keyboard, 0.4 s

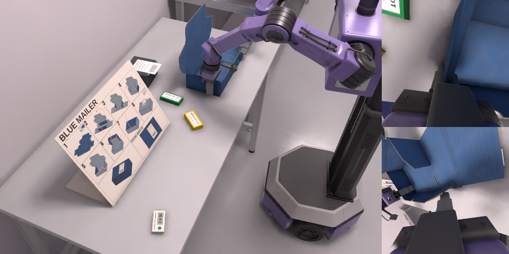R 241 1010 1473, -41 77 -49, 49 64 59, 0. L 79 1040 1229, -1 100 0, 41 0 91, 13. Base. Camera 1060, 0 72 70, 100 0 0

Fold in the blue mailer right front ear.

R> a33 r1 s4 q9 L> x10
